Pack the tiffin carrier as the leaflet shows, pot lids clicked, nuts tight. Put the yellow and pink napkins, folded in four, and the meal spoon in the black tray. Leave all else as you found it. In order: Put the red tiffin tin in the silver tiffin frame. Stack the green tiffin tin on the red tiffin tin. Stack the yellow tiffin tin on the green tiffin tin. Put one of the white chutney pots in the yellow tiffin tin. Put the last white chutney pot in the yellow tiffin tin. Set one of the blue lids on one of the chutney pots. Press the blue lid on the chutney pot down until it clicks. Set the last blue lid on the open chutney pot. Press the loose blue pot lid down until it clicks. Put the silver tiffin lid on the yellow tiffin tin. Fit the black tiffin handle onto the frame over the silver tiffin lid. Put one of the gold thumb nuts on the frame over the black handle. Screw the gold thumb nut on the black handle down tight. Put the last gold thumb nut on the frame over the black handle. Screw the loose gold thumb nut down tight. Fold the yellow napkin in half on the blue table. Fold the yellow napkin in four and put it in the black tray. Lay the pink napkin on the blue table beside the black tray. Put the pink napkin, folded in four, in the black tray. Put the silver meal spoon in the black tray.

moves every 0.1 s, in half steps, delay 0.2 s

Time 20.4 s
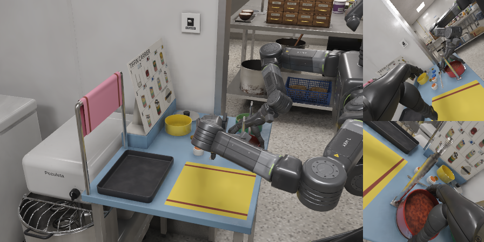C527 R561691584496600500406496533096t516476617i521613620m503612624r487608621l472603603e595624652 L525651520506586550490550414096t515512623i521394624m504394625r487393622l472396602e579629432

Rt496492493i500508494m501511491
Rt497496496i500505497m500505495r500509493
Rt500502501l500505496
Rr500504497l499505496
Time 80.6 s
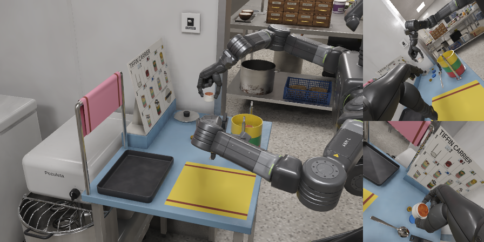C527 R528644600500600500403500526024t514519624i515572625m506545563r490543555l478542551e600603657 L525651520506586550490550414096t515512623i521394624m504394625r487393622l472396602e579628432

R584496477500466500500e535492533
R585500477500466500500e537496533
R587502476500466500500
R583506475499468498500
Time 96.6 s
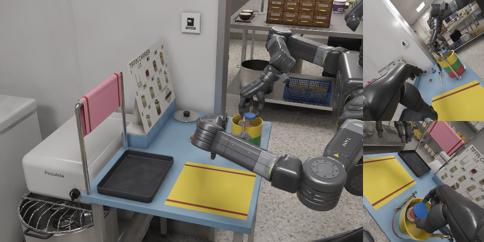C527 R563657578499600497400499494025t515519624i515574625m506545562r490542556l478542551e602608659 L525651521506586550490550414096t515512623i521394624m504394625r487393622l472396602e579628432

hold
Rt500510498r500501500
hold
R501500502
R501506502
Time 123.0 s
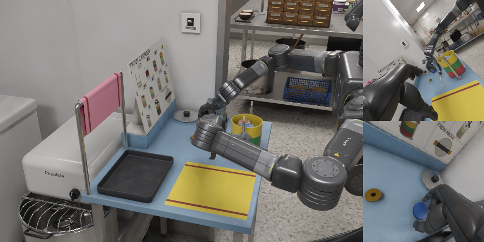C527 R527699638500600500431500572036t515512625i515582625m507544574r490540566l479539559e607629665 L525651520506586550490550414096t515512623i521394624m504394625r487393622l472396602e579628432

Rt500504500i500495500
Rt500504500i500495500
Rt500504500i500495500
Rt500505500i500495500
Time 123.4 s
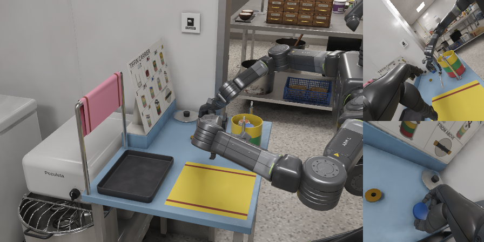C527 R527699638500600500431500572028t515516625i515576625m507544574r490540566l479539559e607629665 L525651520506586550490550414096t515512623i521394624m504394625r487393622l472396602e579628432

Rt500501500i500499500
Rt500505499i501494499m500500499r500500499
Rt501509498i502490498m500500497r500500497l500500498
Rt501510498i502489498
Rt501511498i501489498m500500497r500500497l501500497
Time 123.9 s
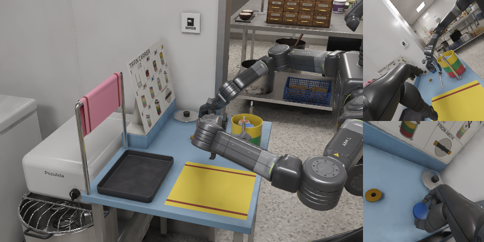C527 R527699638500600500431500572026t515518625i515574625m507544574r490540565l479539559e607629665 L525651520506586550490550414096t515512623i521394624m504394625r487393622l472396602e579628432

Rm500500497r500500497
Rm500500497l501501498
Rm500500497r500500497l500500498
hold
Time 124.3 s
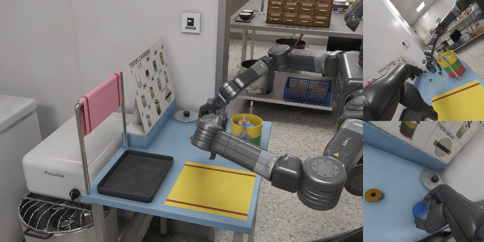C527 R527699638500600500431500572025t515519624i515573625m507544569r490540562l479539556e607629665 L525651520506586550490550414096t515512623i521394624m504394625r487393622l472396602e579628432

R503496501m500500497r500501497l500500498
R503490501
R501484502m500500497r500501498l500501498
R501478502
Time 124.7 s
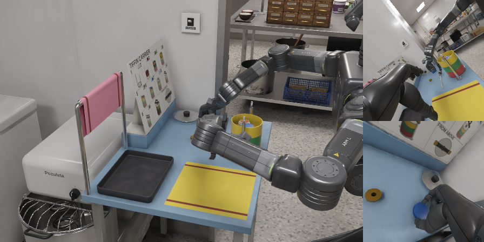C527 R528699638500600500431500572025t515519624i515573625m507544566r490541558l479540553e607629665 L525651521506586550490550414096t515512623i521394624m504394625r487393622l472396602e579628432

R503468501500498500500m500501498r499501498
R503452501500496500500
R501432502500492500500r500501499l500501499
R503418501500490500500
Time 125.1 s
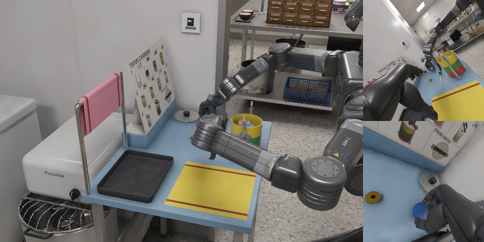C527 R527692638500600500430500571025t515519624i515573625m507545563r490542556l478540552e608625666 L525651521506586550490550414096t515512623i521394624m504394625r487393622l472396602e579628432

R503410501500488500500
R502408499500486500500
R503408501500486500500
R503408501500488500500
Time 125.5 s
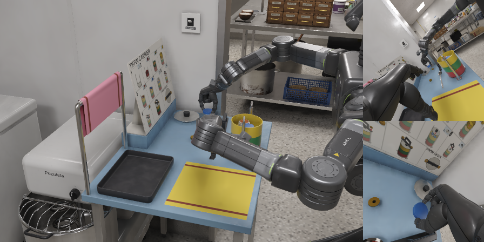C527 R527674638500600500424500565025t515519624i515573625m507545563r490542556l478541551e611617668 L525651520506586550490550414096t515512623i521394624m504394625r487393622l472396602e579628432

R502412499500488500500
R506414498500488500500
R511422489499488498500
R516432481499486498500
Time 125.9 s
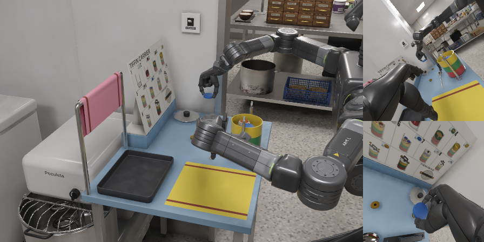C527 R528656638500600500418500558025t515519624i515573625m507545563r490542556l478541551e613609670 L525651521506586550490550414096t515512623i521394624m504394625r487393622l472396602e579628432

R522446470500480500500
R527458461500474500500
R535470452500470500500
R542478444498468501500
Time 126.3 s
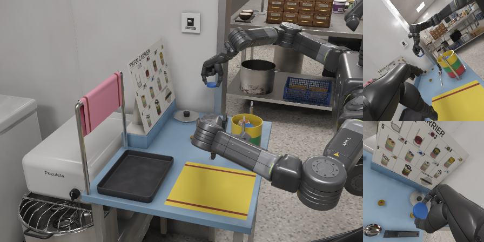C527 R532644631500600500411500546025t515519624i515573625m507545563r490542556l478541551e615604670 L525651521506586550490550414096t515512623i521394624m504394625r487393622l472396602e579628432

R547488436498468501500
R551494428500468500500e509494505
R551498428500466500500e504490500
R550498426499466498500
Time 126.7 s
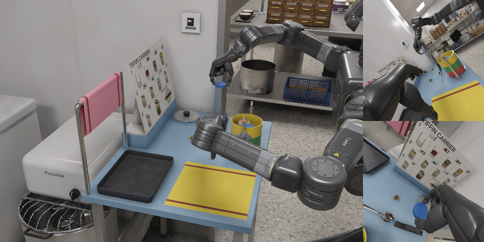C527 R541642618500600500403500524025t515519624i515573625m507545563r490542556l478541551e617603671 L525650521506586550490550414096t515512623i521394624m504394625r487393622l472396602e579628432

R553498427499468498500
R553498427498468501500
R551500428498466501500
R549504433499468498500
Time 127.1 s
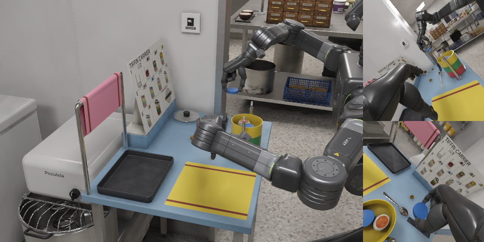C527 R551641602500600500400500500025t515519624i515573625m507545563r490542556l478541551e617602671 L525651520506586550490550414096t515512623i521394624m504394625r487393622l472396602e579628432

R539512448499474498500
R527526465497482499500
R516540481
R508546493
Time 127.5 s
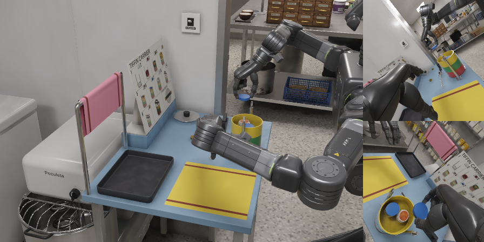C527 R559645591500600500402500481025t515519624i515573625m507545563r490542556l478541551e614603669 L525651520506586550490550414096t515512623i521394624m504394625r487393622l472396602e579628432

R504544500500500500500
R503540501
R503530501
R503522501
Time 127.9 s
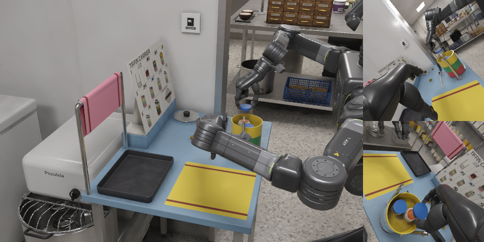C527 R560654590501600500402500480025t515519624i515573625m507545563r490542556l478541551e613608669 L525651520506586550490550414096t515512623i521394624m504394625r487393622l472396602e579628432

hold
hold
hold
R501504504
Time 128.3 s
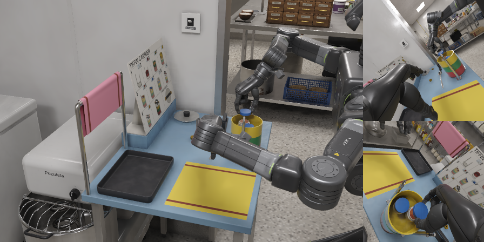C527 R560657589501600500402500480025t515519624i515573625m507545563r490542556l478541551e613610669 L525651520506586550490550414096t515512623i521394624m504394625r487393622l472396602e579628432

R501512504
R503520503
R503522501
R501524502
R503524501
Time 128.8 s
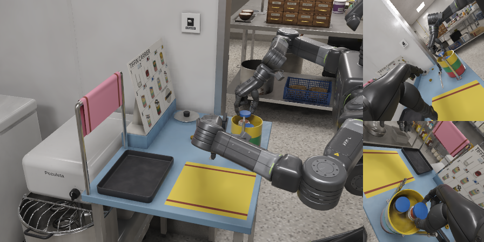C527 R560660590501600500402500480025t515519624i515573625m507545563r490542556l478541551e613612670 L525651520506586550490550414096t515512623i521394624m504394625r487393622l472396602e579628432

R503518503e499506498
R503512503
R501508502
R503508501
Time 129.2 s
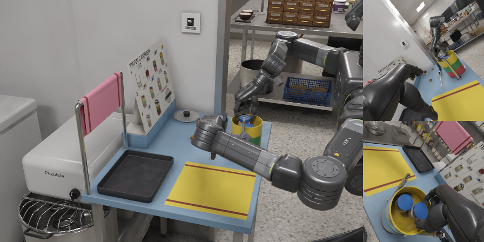C527 R560665590501600500402501480025t515519624i515573625m507545563r490542556l478541551e613614670 L525651520506586550490550414096t515512623i521394624m504394625r487393622l472396602e579628432

R503508501
R503506501
hold
R503500501
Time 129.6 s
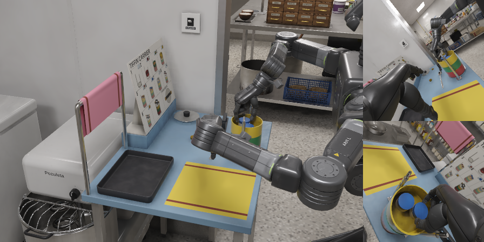C527 R560667590501600500402500480025t515519624i515573625m507545563r490542556l478541551e613615670 L525651520506586550490550414096t515512623i521394624m504394625r487393622l472396602e579628432

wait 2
Rt500505499i501494499
Rt500499500i500499500
Ri500501500
Rt500499500i500502500
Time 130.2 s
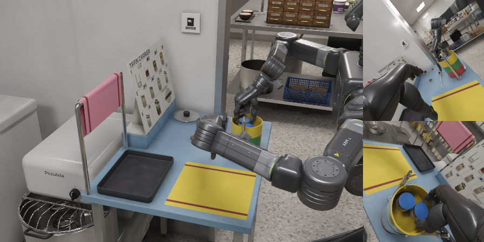C527 R560667590500600500402500480026t515518624i515573625m507545563r490542556l478541551e613615670 L525651520506586550490550414096t515512623i521394624m504394625r487393622l472396602e579628432

R501500502t500498500i500502500
Ri500502500
hold
R503498501i500502500m500499504r500499502l501498502
Rm500500506r500498506l501498505
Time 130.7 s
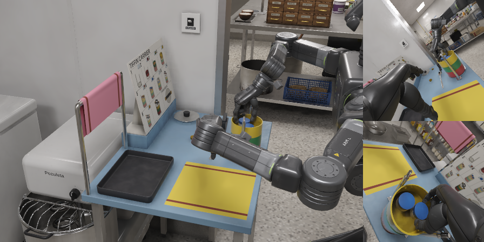C527 R560668590501600500402500480030t515515624i515576625m507545563r490542556l478541551e613616670 L525651520506586550490550414096t515512623i521394624m504394625r487393622l472396602e579628432

Rm500500506r500500505l501498505
Rm500500506r500499503
Rm500499505r500500502l500500502
Rl500500502
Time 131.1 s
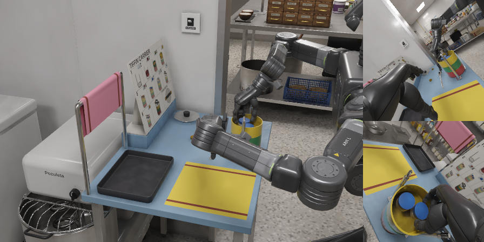C527 R560668590501600500402500480031t515515624i515578625m507544570r490541561l479539556e613616670 L525651520506586550490550414096t515512623i521394624m504394625r487393622l472396602e579628432

Rm500500502r500500502
R503494501r500500502l500500502
R503488501
R503482501r500500502
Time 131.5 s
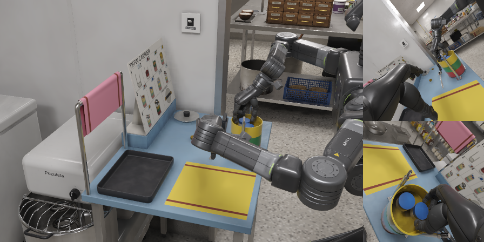C527 R560667590501600500402500480031t515515624i515578625m507544574r491540564l479539558e613615670 L525651520506586550490550414096t515512623i521394624m504394625r487393622l472396602e579628432

R503482501
R503484501
R501486504
R501490504
